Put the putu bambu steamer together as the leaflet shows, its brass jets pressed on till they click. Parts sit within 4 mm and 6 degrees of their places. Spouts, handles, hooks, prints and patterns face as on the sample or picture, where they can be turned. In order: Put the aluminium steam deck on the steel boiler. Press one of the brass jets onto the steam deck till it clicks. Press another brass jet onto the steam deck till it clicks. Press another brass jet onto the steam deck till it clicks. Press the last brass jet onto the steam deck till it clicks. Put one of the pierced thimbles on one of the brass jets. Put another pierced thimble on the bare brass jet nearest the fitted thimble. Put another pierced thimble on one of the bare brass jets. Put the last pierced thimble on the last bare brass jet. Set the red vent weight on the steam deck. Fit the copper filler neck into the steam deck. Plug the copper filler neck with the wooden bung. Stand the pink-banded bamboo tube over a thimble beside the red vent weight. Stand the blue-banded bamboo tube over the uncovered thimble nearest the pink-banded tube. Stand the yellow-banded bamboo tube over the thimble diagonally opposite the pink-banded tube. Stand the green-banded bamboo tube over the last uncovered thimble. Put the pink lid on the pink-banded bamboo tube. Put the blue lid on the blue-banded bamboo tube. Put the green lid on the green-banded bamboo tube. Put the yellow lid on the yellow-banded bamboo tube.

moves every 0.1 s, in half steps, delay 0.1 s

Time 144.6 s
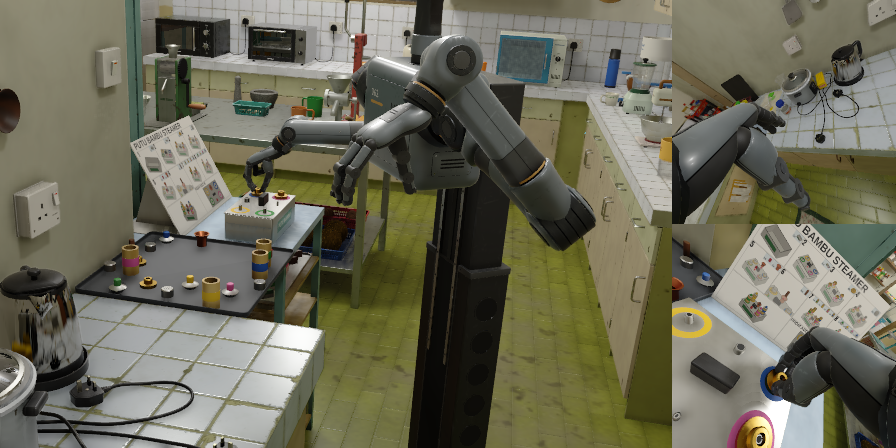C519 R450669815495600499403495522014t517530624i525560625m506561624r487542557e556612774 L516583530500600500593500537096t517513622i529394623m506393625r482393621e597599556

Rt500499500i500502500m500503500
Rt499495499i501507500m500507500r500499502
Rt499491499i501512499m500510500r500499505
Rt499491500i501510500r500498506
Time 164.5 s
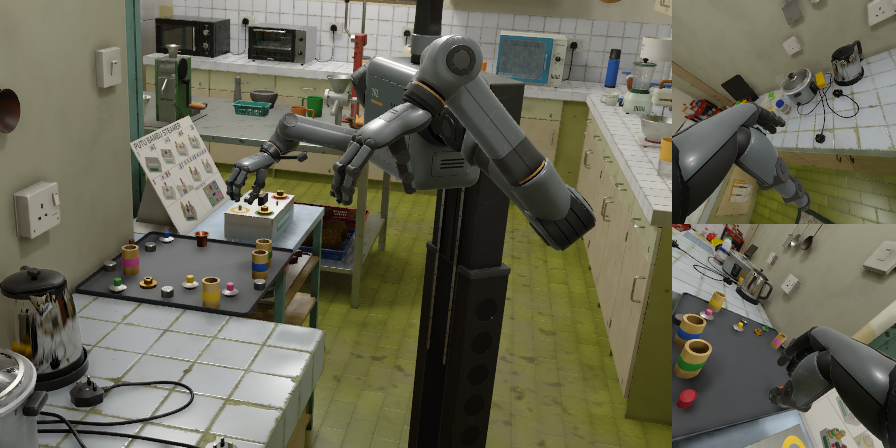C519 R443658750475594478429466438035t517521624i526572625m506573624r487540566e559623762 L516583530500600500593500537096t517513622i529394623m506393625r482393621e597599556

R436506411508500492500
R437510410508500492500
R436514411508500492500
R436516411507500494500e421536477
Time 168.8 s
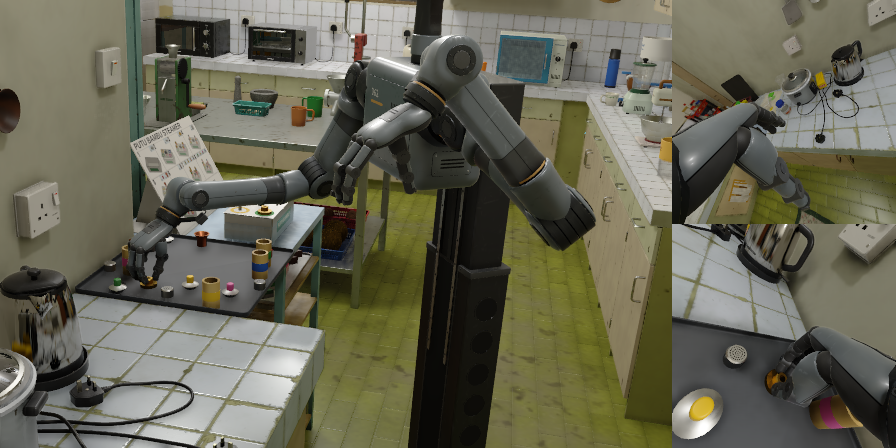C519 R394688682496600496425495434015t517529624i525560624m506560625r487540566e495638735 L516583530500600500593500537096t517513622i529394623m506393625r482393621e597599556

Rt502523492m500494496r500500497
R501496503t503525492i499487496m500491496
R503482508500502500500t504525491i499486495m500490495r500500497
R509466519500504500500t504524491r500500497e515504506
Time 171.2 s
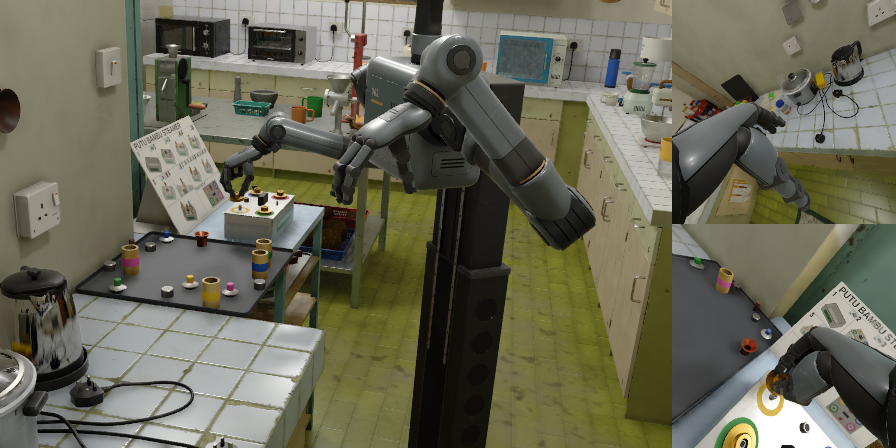C519 R439660774494600499400494496009t516533623i524558625m506560624r487542557e551628759 L516583530500600500593500537096t517513622i529394623m506393625r482393621e597599556

R506510516
R502508505
R502504501
hold
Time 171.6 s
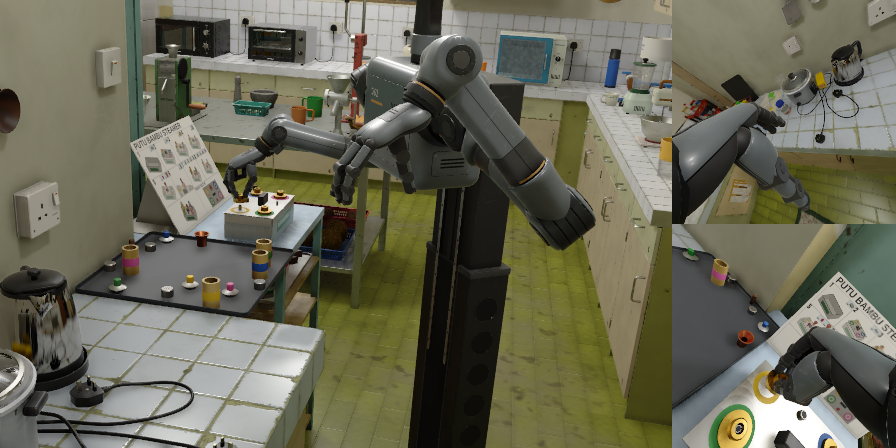C519 R440663777495600499400495497009t516533623i524558625m506560624r487542557e553628759 L516583530500600500593500537096t517513622i529394623m506393625r482393621e597599556

R500500500
hold
Rt507532485i498479490m500486493r500501499
hold
hold
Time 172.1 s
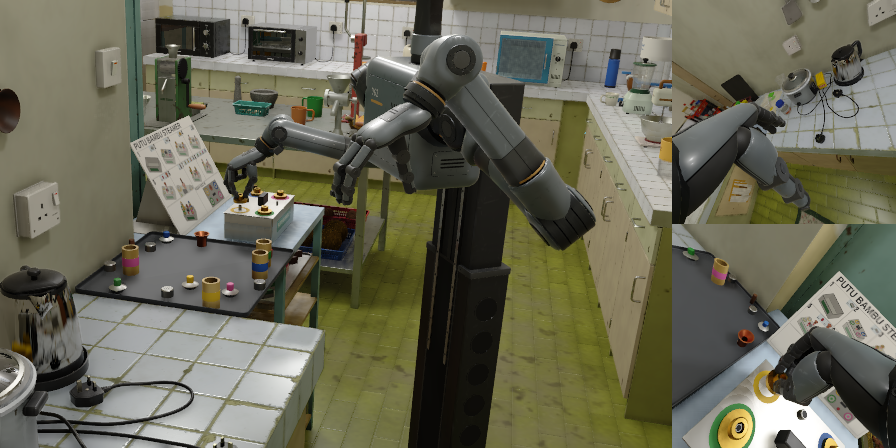C519 R440663777495600499400495497009t516533623i524558625m506560624r486543557e553628759 L516583530500600500593500537096t517513622i529394623m506393625r482393621e597599556

R500502500497500503500
R502506501491500505500
R502510501489502506500
R502510501
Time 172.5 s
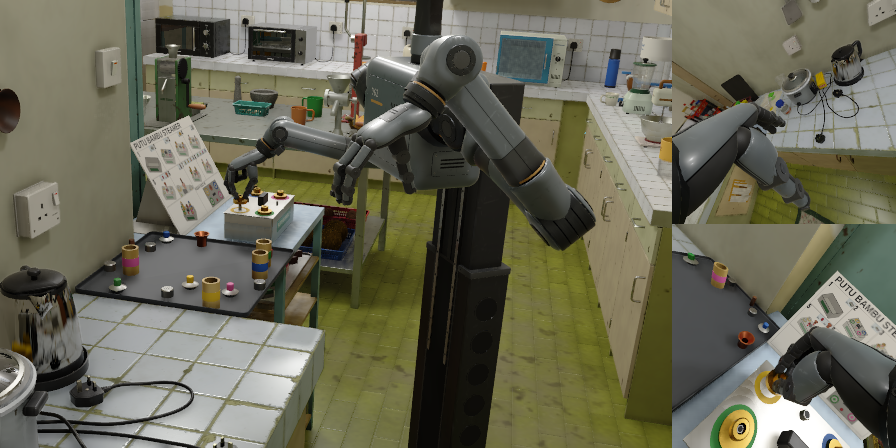C519 R441664777493600495400493497009t517533623i524558625m506560624r486543556e553628759 L516583530500600500593500537096t517513622i529394623m506393625r482393621e597599556

R503510499497500503500
R501510498
R500512500
R500512500
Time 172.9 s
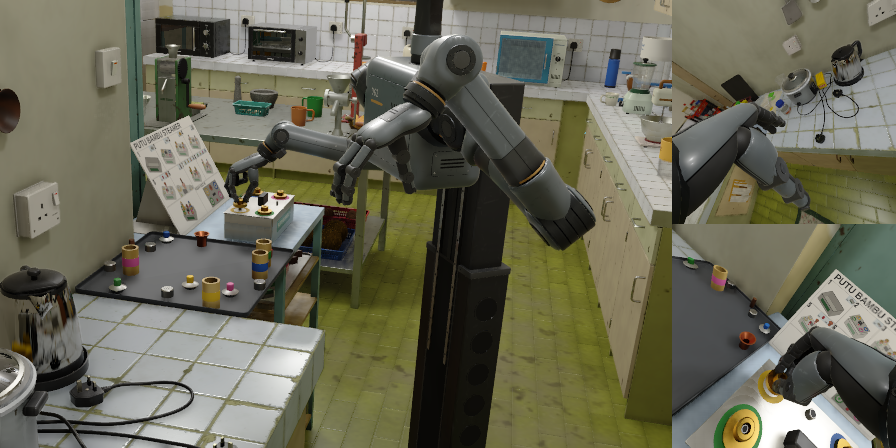C519 R441666776491599493400491498009t517533623i524558625m506560624r486543556e554628757 L516583530500600500593500537096t517513622i529394623m506393625r482393621e597599556

R500510500
R500510500
R500510500
R500510500
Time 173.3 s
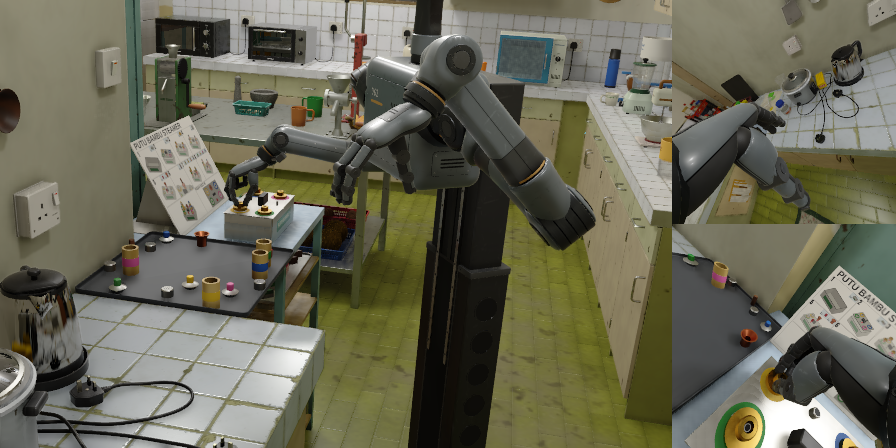C519 R441669777491599493400491498009t517533623i524558625m506560624r486543556e554629757 L516583530500600500593500537096t517513622i529394623m506393625r482393621e597599556

R500510500
R500514500t506531486m500487494
R500516500
hold
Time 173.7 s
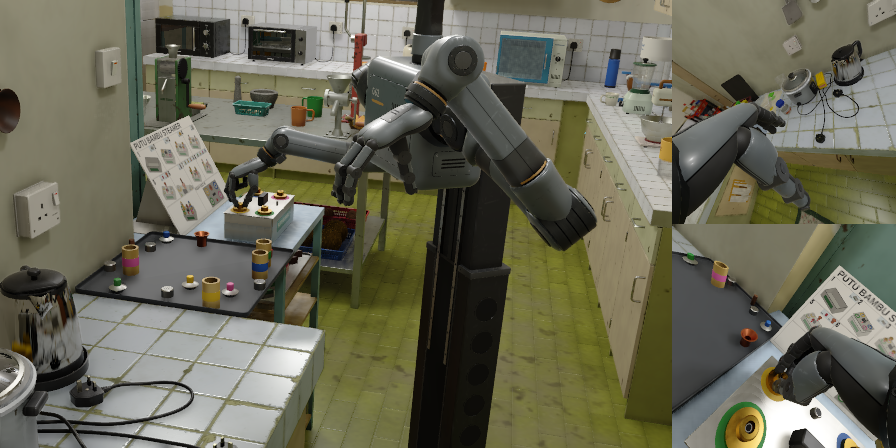C519 R441669777490599493401490498009t517533623i524558625m506560624r486543556e554629756 L516583529500600500593500537096t517513622i529394623m506393625r482393621e597599556

hold
R500522500
R500528500
R502532501t504532485i498481492m500486493
R502536501
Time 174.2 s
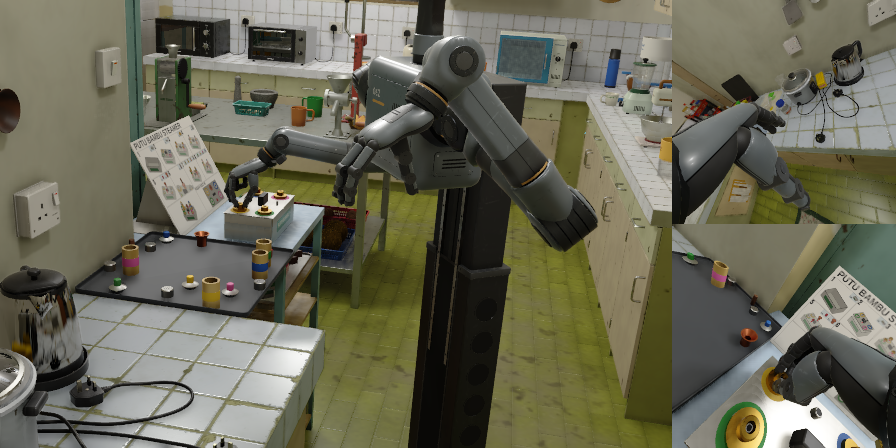C519 R441669776490599494401489498009t517533623i524558625m506560624r486543556e554629756 L517583529500600500593500537096t517513622i529394623m506393625r482393621e597599556

R499538502
R500540500
hold
R500538500
R498530499
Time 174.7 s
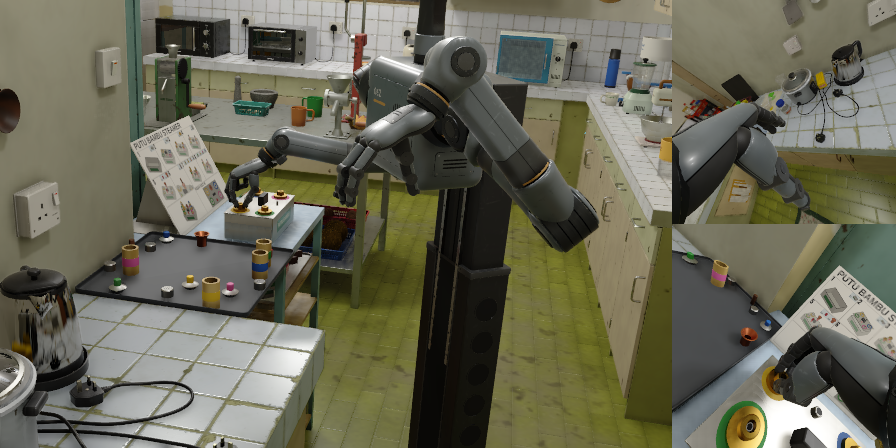C519 R441670777490599494401490498009t517534622i525559625m506561624r486543556e554629756 L517583529500600500593500537096t517513622i529394623m506393625r482393621e597599556

R498522499
R500514500e501506492
R500508500
R498504499
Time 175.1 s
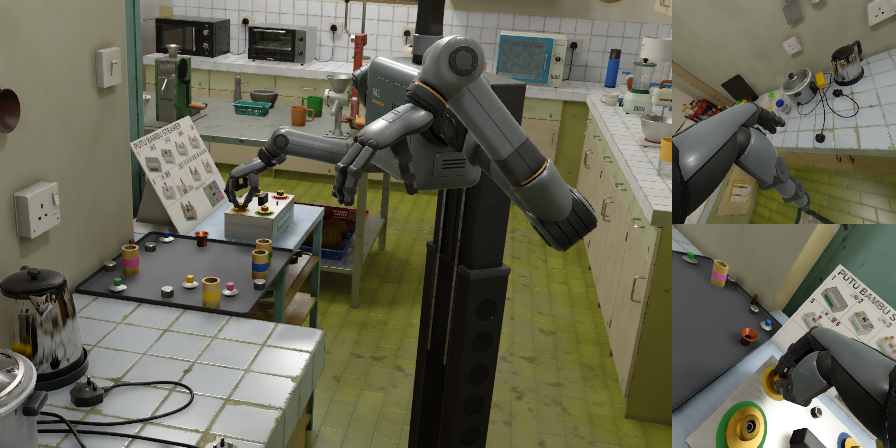C519 R441670777491599493400490498009t517534623i525559625m506561624r486543556e554629756 L516583530500600500593500537096t517513622i529394623m506393625r482393621e597599556

R496500498
R496498498
hold
R498498499
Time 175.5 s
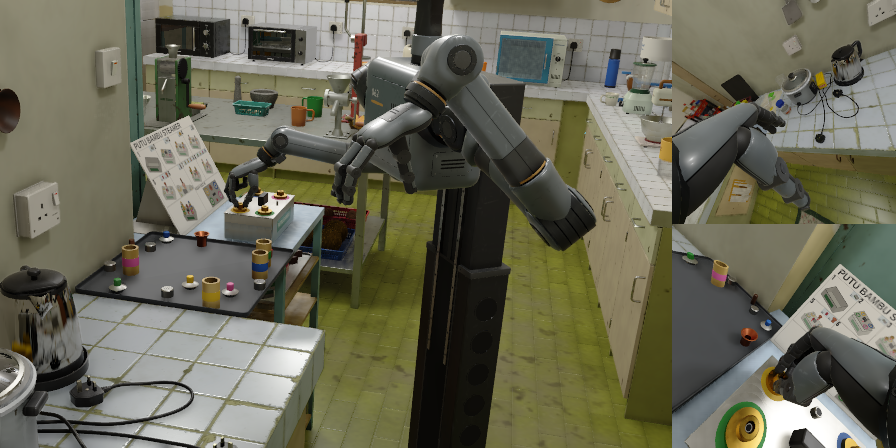C519 R441669777491599493400491498009t516533623i525558625m506560624r486543556e554630756 L516583530500600500593500537096t517513622i529394623m506393625r482393621e597599556

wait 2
Rt502517494i499490496m500493497
R498500499t500501500i500499500m500499500
Rt500499500i500501500m500501500
Rt500499500i500502500m500502500
Rt500499500i500502500m500502500
Rt500499500i500503500m500503500
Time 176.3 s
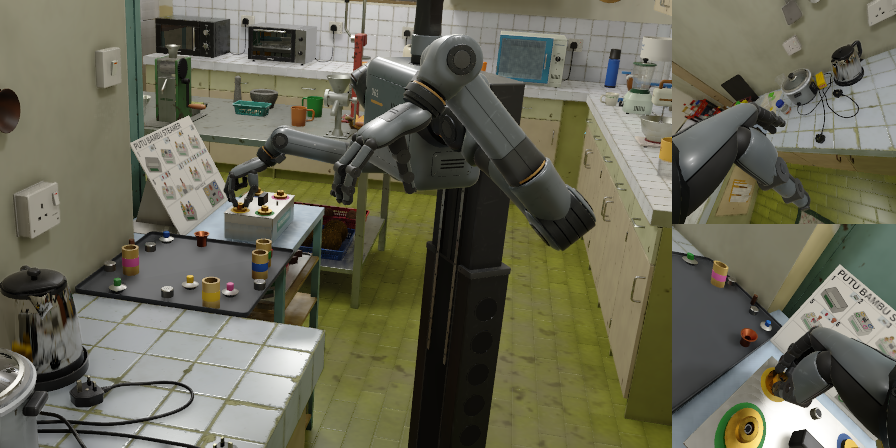C519 R440669777491599493400491498015t516530623i525560625m506562624r486543556e554629756 L516583530500600500593500537096t517513622i529394623m506393625r482393621e597599556

Rt501493500i501511500m500510500r500499504
Rt501486499i501515499m500514500r500497506
Rt501487500i501514500m500513501r500498507
Rt500492500m500506500r500499506
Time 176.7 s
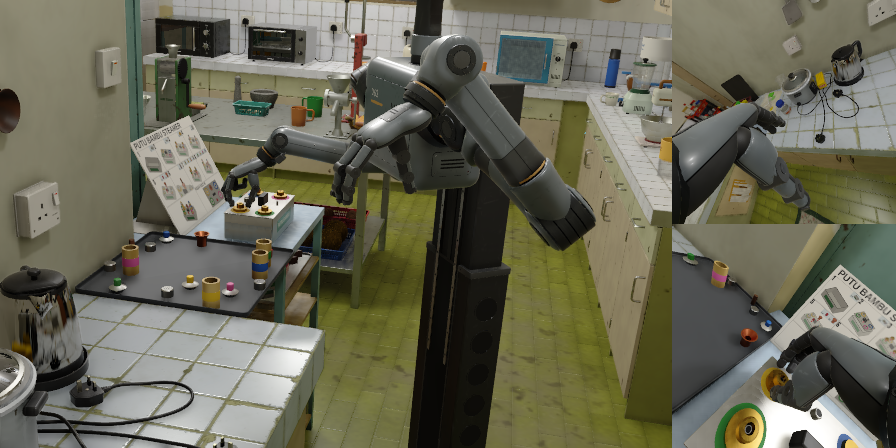C519 R440669776491599493400491498035t517521623i526572625m506574624r487541561e554629756 L516583530500600500593500537096t517513622i529394623m506393625r482393621e597599556

Ri500503500r500500505
hold
hold
hold
R497494492
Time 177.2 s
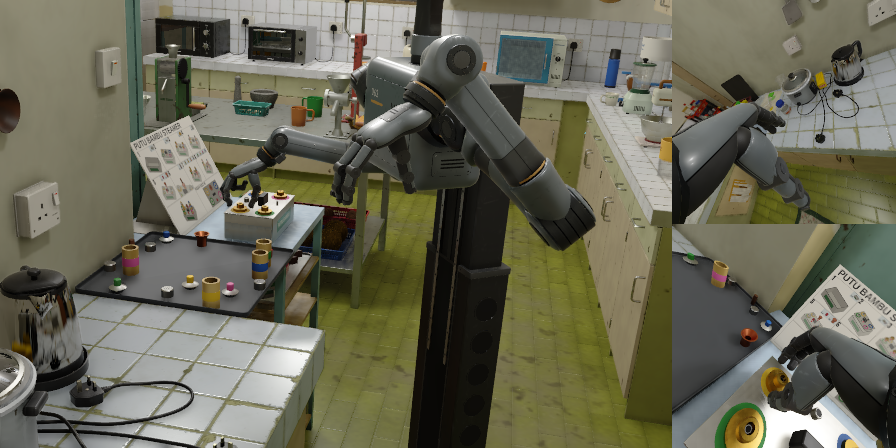C519 R440669777491599493400491498045t517516623i526577625m506577624r487540566e554629756 L516583530500600500593500537096t517513622i529394623m506393625r482393621e597599556

R493484480500498500500t500501500
R488480458501494498500
R479482432503490499500
R473490412503488499500
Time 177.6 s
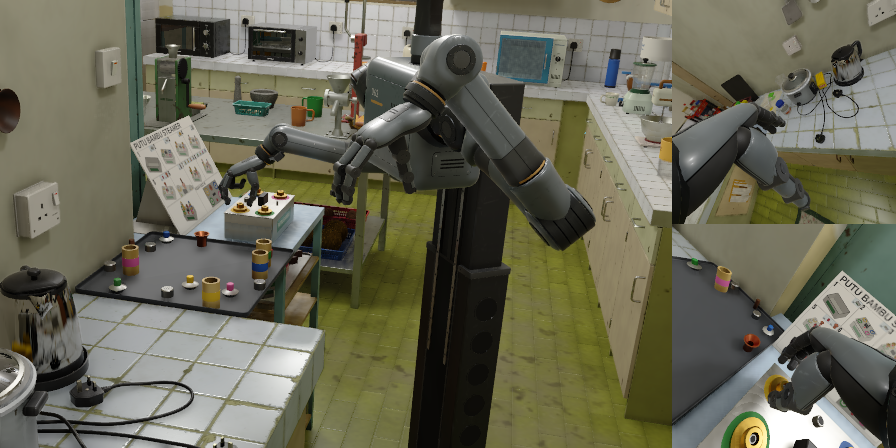C519 R439667772491599493400491496044t517516623i526577625m506577624r487540566e553630756 L516583530500600500593500537096t517513622i529394623m506393625r482393621e597599556

R470496402503486499500
R468500401503486499500
R468504401501486498500
R470506402501486498500
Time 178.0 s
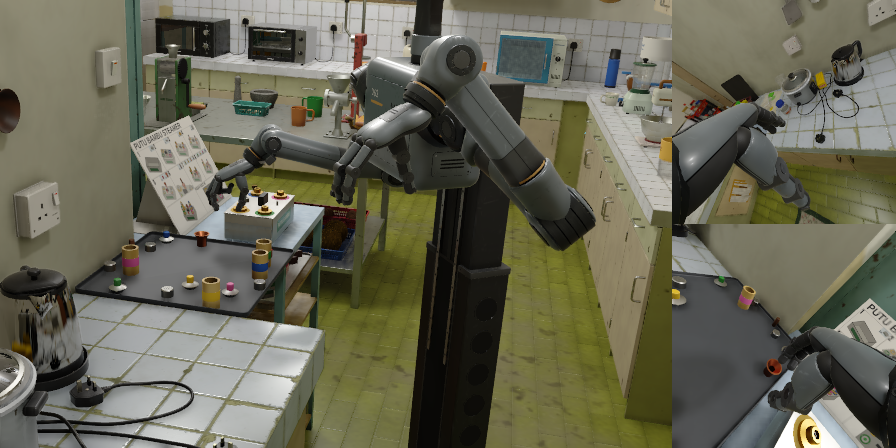C519 R433665752493600494401492486044t517517623i526577625m506577624r487540567e548633753 L516583530500600500593500537096t517513622i529394623m506393625r482393621e597599556

R471508400503486499500
R469510400503486499500
R468510401503486499500e454520469
R470512402503486499500e453520467
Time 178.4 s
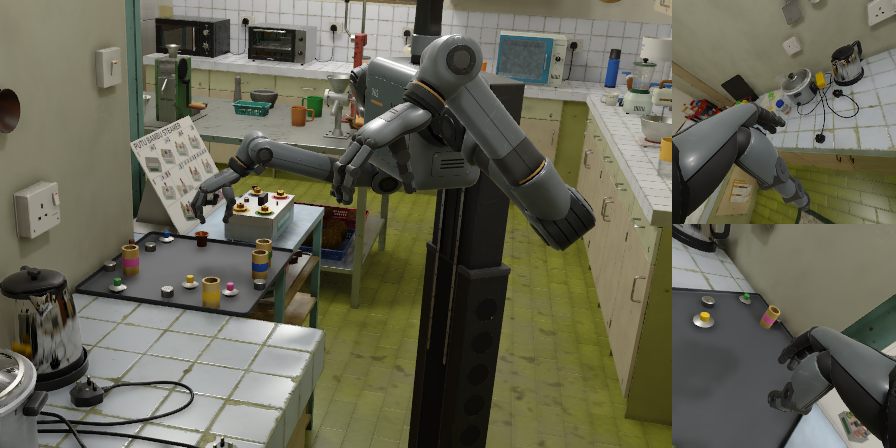C519 R427667730495600495403494476044t517517623i526577625m506577624r487540567e539638749 L516583530500600500593500537096t517513622i529394623m506393625r482393621e597599556

R470514402500486500500
R470516402501486498500
R470516402503486499500
R470518402503486499500
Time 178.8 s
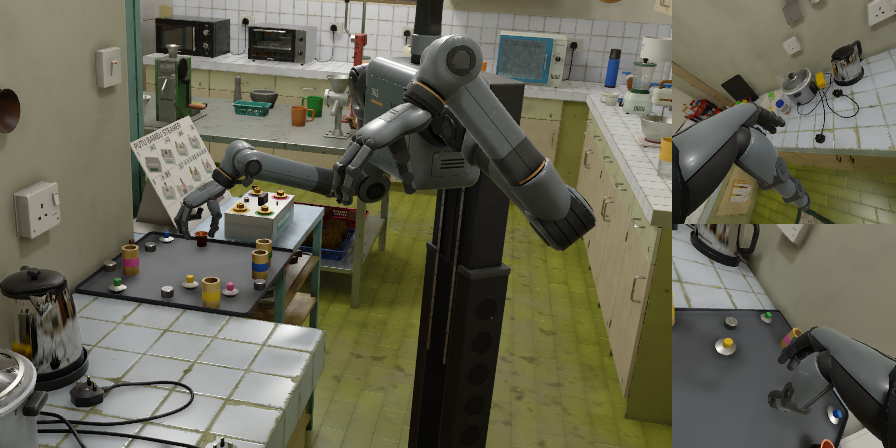C519 R420670708496600497406495466044t517517623i526577625m506577624r487540567e528642742 L516583530500600500593500537096t517513622i529394623m506393625r482393621e597599556

R469520404501486498500
R469522404501486498500
R471526405502488501500
R474528413502488501500e453498469
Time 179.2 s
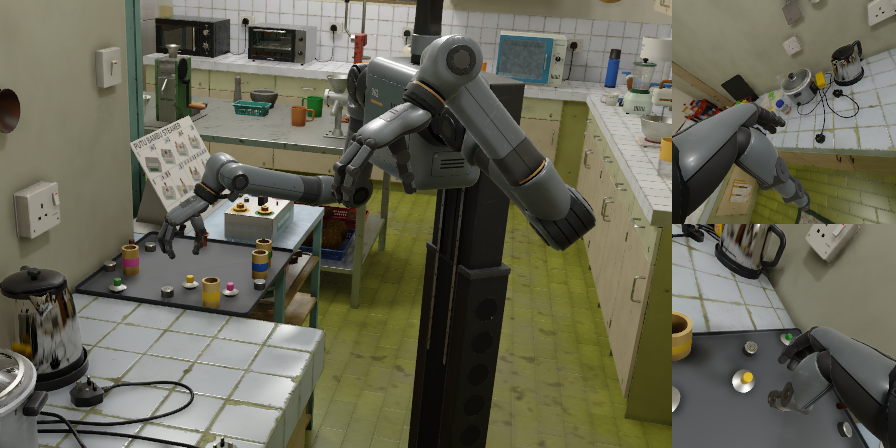C519 R414674687498600498410498456044t517517623i526577625m506577624r487540567e516643734 L516583530500600500593500537096t517513622i529394623m506393625r482393621e597599556

R479528428501490498500e453492488
R485526450500494500500e463494495
R490522472500496500500e482498492
R497516486
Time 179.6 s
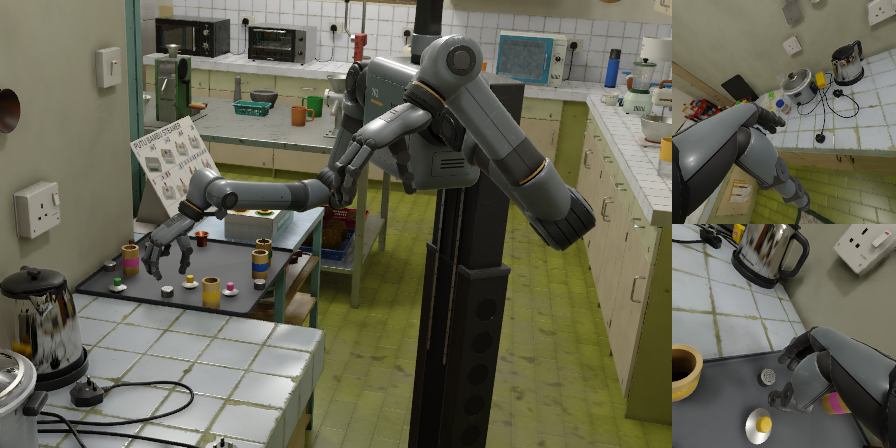C519 R409680671499600499414499450044t517517623i526577625m506577624r487540567e506642729 L516583530500600500593500537096t517513622i529394623m506393625r482393621e597599556

R499510493
hold
R500502500
hold
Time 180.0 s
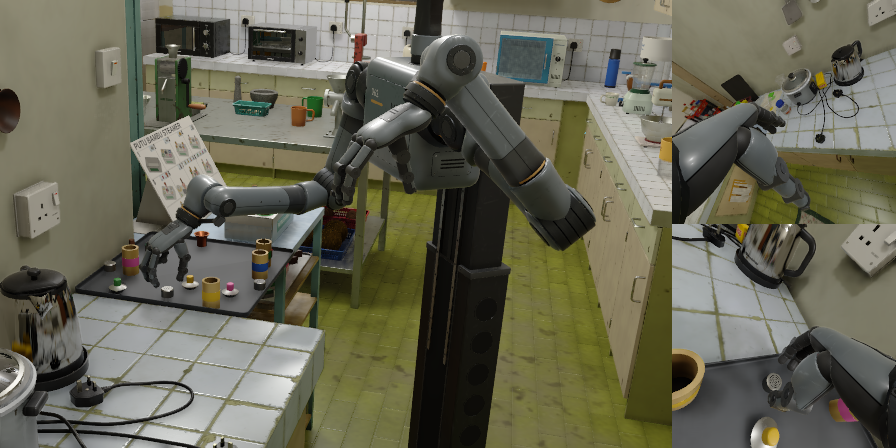C519 R408683669499600499414499449044t517517623i526577625m506577624r487540567e505642728 L516583530500600500593500537096t517513622i529394623m506393625r482393621e597599556

hold
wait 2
R500514500500498500500t500505500i499495500m500496500
R500528500
R502530501i499495500m500496500
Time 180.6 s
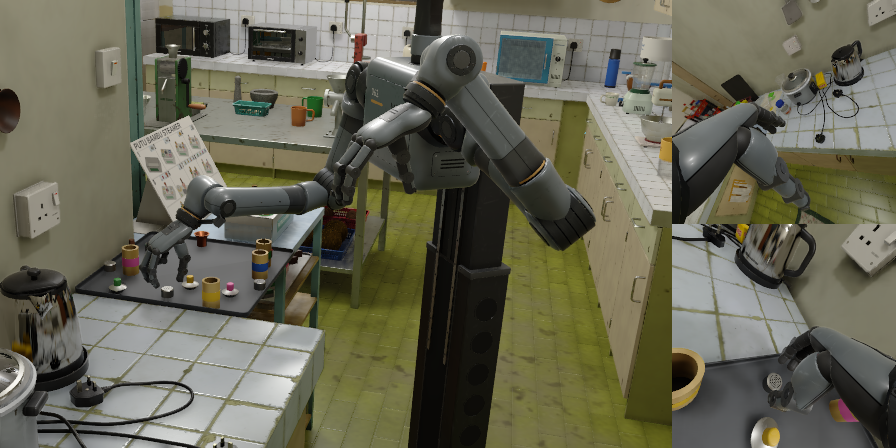C519 R408684669499600499414499448042t517517623i526576625m506576624r487540567e505642728 L516583530500600500593500537096t517513622i529394623m506393625r482393621e597599556

R502524501499500502500t500504500i499494500m500496500
R502516501i499494500m500496500
Rt500503500i499494499m500496500
Rt500503500i499494499m500496500
